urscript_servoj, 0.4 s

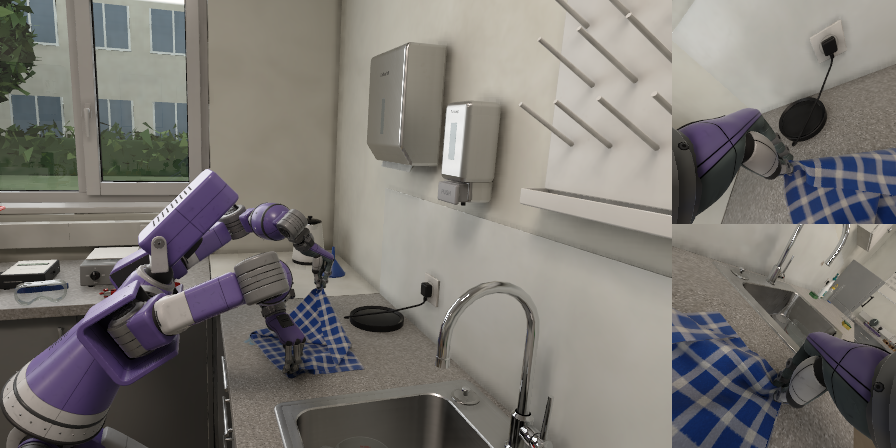R joints 155 27 -116 124 91 -105 156, 442 -152 936, 4 -9 -100, 38 -92 10, 1, tips 14 32 125, 22 47 124, 5 50 126, -13 47 121. L joints 152 29 -96 96 79 -95 88, 576 98 1068, 0 0 -100, -91 -42 0, 0, tips 14 -38 125, 20 -51 126, 4 -51 125, -12 -47 122. Torso joints 322. Camera 220 -1231 1524, 28 94 -19, 96 -28 4
servoj([2.6994, 0.4673, -2.0314, 2.1660, 1.5805, -1.8389, 2.7168]) # right
rq_move(252) # right
set_thumb([0.014, 0.032, 0.125]) # right
set_index([0.022, 0.047, 0.124]) # right
set_middle([0.005, 0.050, 0.126]) # right
set_ring([-0.013, 0.047, 0.121]) # right
servoj([2.6602, 0.5111, -1.6840, 1.6734, 1.3741, -1.6539, 1.5283]) # left
rq_move(255) # left
set_thumb([0.014, -0.038, 0.125]) # left
set_index([0.020, -0.051, 0.126]) # left
set_middle([0.004, -0.051, 0.125]) # left
set_ring([-0.012, -0.047, 0.122]) # left
set_torso([0.322])

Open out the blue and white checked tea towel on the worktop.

servoj([2.6816, 0.4879, -2.0247, 2.1545, 1.5819, -1.8133, 2.7087]) # right
rq_move(255) # right
set_thumb([0.017, 0.060, 0.115]) # right
set_index([0.019, 0.034, 0.119]) # right
set_middle([0.004, 0.042, 0.122]) # right
servoj([2.6595, 0.5114, -1.6841, 1.6722, 1.3738, -1.6531, 1.5269]) # left
set_thumb([0.017, -0.063, 0.115]) # left
set_index([0.019, -0.036, 0.120]) # left
set_middle([0.005, -0.045, 0.122]) # left
set_ring([-0.012, -0.048, 0.122]) # left
